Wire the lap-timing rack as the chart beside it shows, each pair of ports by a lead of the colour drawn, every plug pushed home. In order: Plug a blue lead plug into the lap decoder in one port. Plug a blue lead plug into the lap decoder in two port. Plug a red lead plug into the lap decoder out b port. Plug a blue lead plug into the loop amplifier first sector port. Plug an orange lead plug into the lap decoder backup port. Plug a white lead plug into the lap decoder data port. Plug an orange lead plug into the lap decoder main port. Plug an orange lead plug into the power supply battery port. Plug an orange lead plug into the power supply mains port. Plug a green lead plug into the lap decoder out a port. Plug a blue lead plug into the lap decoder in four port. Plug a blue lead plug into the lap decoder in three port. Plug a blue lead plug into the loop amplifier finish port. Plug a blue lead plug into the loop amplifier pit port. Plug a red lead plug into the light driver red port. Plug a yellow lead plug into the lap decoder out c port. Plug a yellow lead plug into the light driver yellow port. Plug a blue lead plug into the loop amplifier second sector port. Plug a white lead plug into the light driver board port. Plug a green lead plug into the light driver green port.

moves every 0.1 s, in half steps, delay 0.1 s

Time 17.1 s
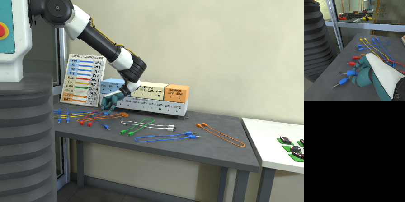C513 R445584518485579441403500526004t517534624i516560625m507545563r490542556l478542551e481521468

R447474524502558501500t501518493i503483493
R455476526502558501500t501519493i503482493
R468480526502558501500
R481486522502546501500
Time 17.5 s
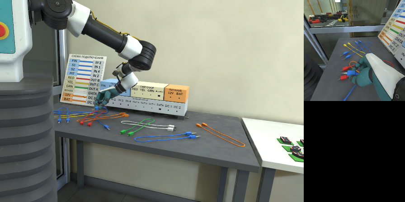C513 R435580523465579450418500558003t517534624i516560625m507545563r490543556l478542551e490506465

R492492511500526500500
Rt500515495i502485495
Rt499509497i501491498
Rt499507498i501493498
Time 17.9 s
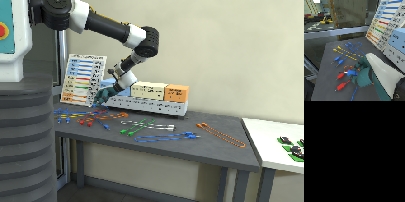C513 R431578527453579461436500577003t517534624i516560625m507545562r490543556l478542551e493495467

R498498499
B500500501
B499500511
B498499528
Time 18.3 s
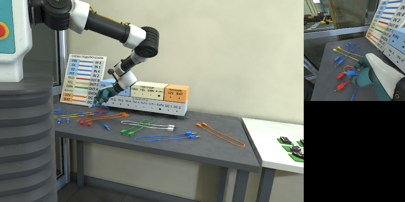C513 R431578527453579461436500577004t516534624i515561625m507545562r490543556l478542551e493495467

B497499545
B497499553
B497499550
B497499537
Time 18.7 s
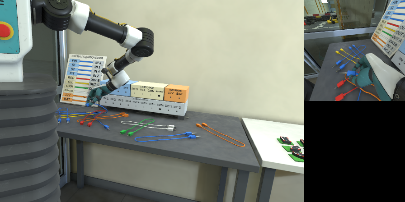C513 R419578532458579456428500569004t516534624i516561625m507545562r490543556l478542551e488495479

B499500519
hold
hold
hold
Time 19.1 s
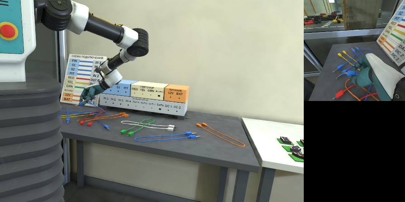C513 R411578534461579453423500564004t516534624i516561625m507545562r490543556l478542551e483495486

hold
R473492533500518500500
R447486565498536499500
R434482576500546500500t500509497i501492498
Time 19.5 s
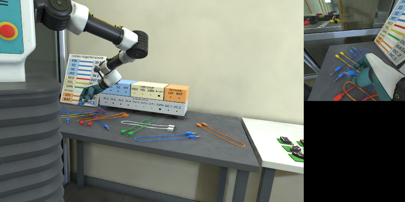C513 R408577538457579456428500570004t516534624i516561625m507545562r490543556l478542551e483498485

R436484572500548500500t500512496i502489497
R444486567502548501500t500514495i502487496
R450490564502550501500t501515494i503484494
R460494558502554501500t501518493i503482493
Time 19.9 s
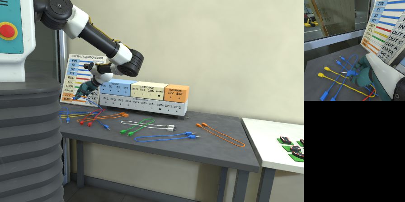C513 R396575554445579472455501589003t516534624i515561625m507545562r490543556l478542551e477517480

R469498554501560503500t501518493i503481493
R483504545502562501500i503482493
R495508536500562500500
R506510526500562500500
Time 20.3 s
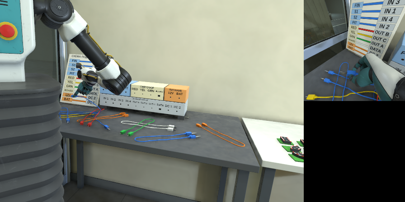C513 R391575566438578497495500600003t517535623i516560625m507545562r490543556l478542551e464536473

R518512521503562499500
R527512512503562499500
R536512505501562498500
R542514498501562498500
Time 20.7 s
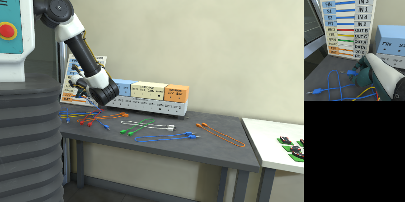C513 R395578570441578520533500594003t517535623i516560625m507545562r490543556l478542551e453547465

R545514492501560498500
R546514486498562499500
R545510483498562499500
R543506480499560497500
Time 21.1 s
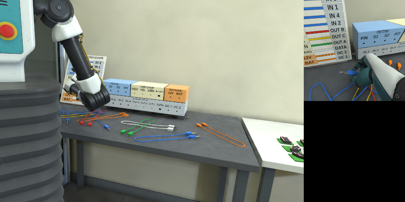C513 R406581570458579545574501568003t517535623i516560625m507545562r490543556l478542551e445552459

R537504477499560497500
R532502474499562497500
R528500474496562498500
R523498474496562498500
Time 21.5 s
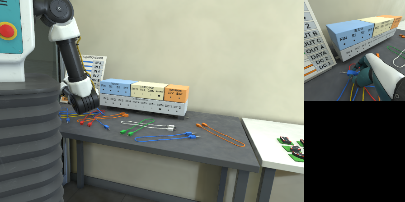C513 R415582565481579558595500531003t517535623i516560625m507545562r490543556l478542551e435556457

R519496476496562498500
R518498487498560499500
R522502505498556499500
R530510529498546499500t500515494i503484494
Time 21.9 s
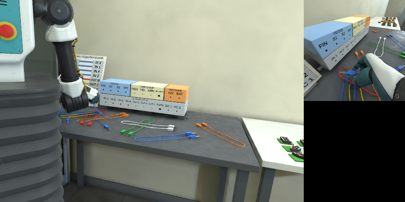C513 R420582562504580560600500493003t517535623i516560625m507545562r490543556l478542551e423556462

R539518555498526499500t500513495i503486495
R536518556498510499500t500511497i502489497
R521508529500504500500t500513496i502487496
Rt500516495i501485495
